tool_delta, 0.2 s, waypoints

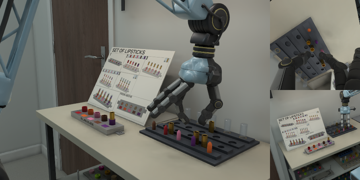R 173 236 733, -9 100 0, -99 -9 -8, 25, tips 0 -25 176, 30 124 157, 0 23 178, -30 125 156. Camera 327, 0 21 98, 100 0 0

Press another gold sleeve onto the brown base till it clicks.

R504493511501501500499t500500500i500500500m500500500r500499500
